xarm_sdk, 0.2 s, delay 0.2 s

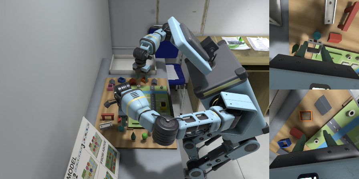R 472 -276 85, -7 -12 -99, -85 52 -1, 60. L 567 148 91, 0 0 -100, 3 -100 0, 45. Base. Camera 473 1008 952, 3 -80 -60, -100 -3 -1
right.set_servo_cartesian([472.4, -275.9, 85.2, -179.6, -7.9, -121.7])
right.set_gripper_position(464)
left.set_servo_cartesian([567.2, 148.5, 91.3, -179.9, -0.2, 1.5])
left.set_gripper_position(348)
base.move(0.0, 0.0, 0.0)

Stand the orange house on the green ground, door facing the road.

right.set_servo_cartesian([453.7, -340.4, 73.7, -179.8, -11.8, -135.3])
left.set_servo_cartesian([466.0, 98.7, 91.8, -179.8, 0.1, 0.9])
left.set_gripper_position(310)
